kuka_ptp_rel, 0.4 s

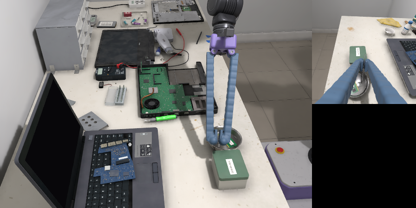R joints -9 52 111 91 41 -155, 718 383 80, 12 68 -72, 98 -18 0, 2. Torso joints 193. Camera 930 1051 748, -3 -78 -62, -100 6 -2

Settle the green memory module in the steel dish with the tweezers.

PTP_REL {A1 0.07, A2 -0.07, A3 0.35, A4 0.26, A5 0.03, A6 -0.43}
GRIP(0.0)
